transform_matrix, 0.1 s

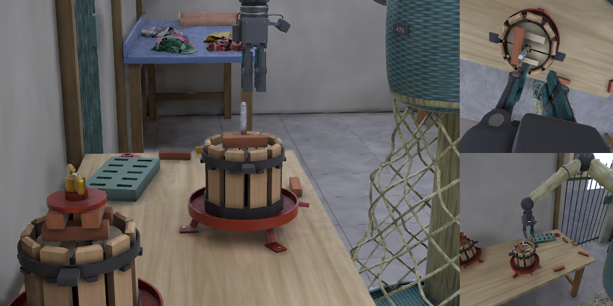R 691 87 1066, 0 1 -100, -40 -92 -1, 37. Base. Camera 1421 1436 1363, -42 -86 -29, -90 44 0
matrix: 0.919 -0.395 0.003 0.691 -0.395 -0.918 0.012 0.087 -0.002 -0.012 -1.000 1.066; gripper: 0.037
base: 0.000 0.000 0.000

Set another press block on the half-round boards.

matrix: 0.912 -0.411 0.004 0.683 -0.411 -0.912 0.003 0.038 0.003 -0.005 -1.000 1.054; gripper: 0.038
